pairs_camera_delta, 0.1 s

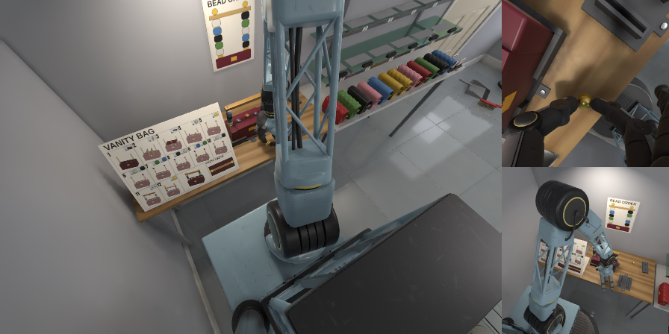R 80 -118 943, 1 51 86, 87 43 -26, 18, tips 0 -23 176, 30 108 169, 0 19 178, -30 108 169. Camera 799, 0 -51 -86

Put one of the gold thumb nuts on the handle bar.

position x=-5 y=-12 z=-23 rotation rx=+0.5 ry=-3.6 rz=-6.0 grip=-15 thumb thumb_x=+0 thumb_y=+11 thumb_z=-4 index index_x=+0 index_y=-8 index_z=+5 middle middle_x=+0 middle_y=-17 middle_z=-7 ring ring_x=+0 ring_y=-8 ring_z=+5
